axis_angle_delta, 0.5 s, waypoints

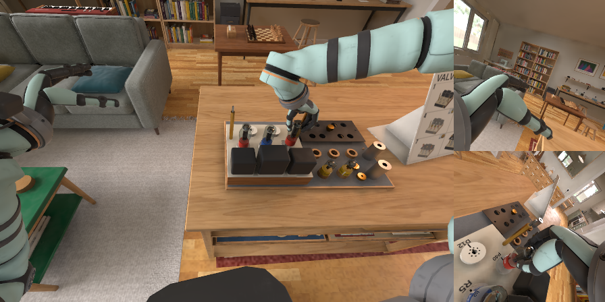R 483 -298 156, 0 -1 -100, -6 -100 1, 25, tips 13 20 104, 18 58 105, 4 57 105. L 491 150 324, 58 -75 -30, -81 -53 -24, 81, tips 13 10 103, 18 -89 104, 3 -89 105. Base. Camera 156 -16 512, 61 -14 -78, -19 -98 3

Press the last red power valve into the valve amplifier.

right position: -0.1 0.0 0.5; rotation: 0.13 -0.14 -0.98 0.5; gripper: 1.0; thumb: 0.3 2.6 -0.9; index: -0.1 -1.8 -0.6; middle: 0.1 -0.9 -0.3
left position: -0.1 0.1 0.1; rotation: 0.06 -1.00 0.07 0.1
base: 0.0 0.0 0.0
